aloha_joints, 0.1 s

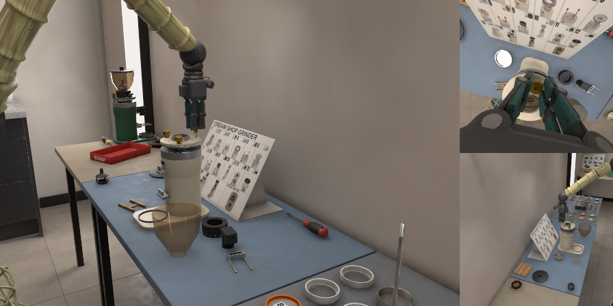R joints 168 32 -21 107 -31 -53 -158, 586 -595 317, 1 0 -100, -53 -85 0, 21. Torso joints 605. Base. Camera -569 -1347 594, 85 46 -27, 47 -88 -1
[2.937, 0.550, -0.370, 1.868, -0.533, -0.918, -2.757, 0.19, 0.605, 0.000, 0.000, 0.000]

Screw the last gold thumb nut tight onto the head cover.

[2.929, 0.554, -0.370, 1.873, -0.537, -0.903, -2.753, 0.00, 0.605, 0.000, 0.000, 0.000]
